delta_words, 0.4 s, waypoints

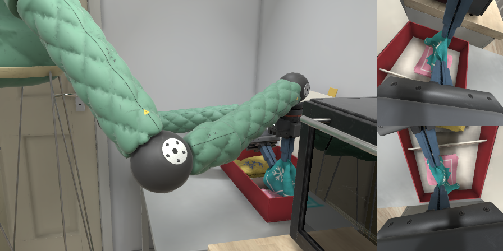R 297 350 946, 0 100 0, 94 0 35, 2. L 275 395 1007, 28 59 -76, -94 0 -34, 2. Base. Camera 506, 0 26 97, 100 -1 0

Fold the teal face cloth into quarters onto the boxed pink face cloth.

R right 8 up 25 away 8 tipnear 3 cw 3 tipright 1 open 1 L right 13 up 17 away 4 tipnear 6 cw 3 tipright 2 open 1
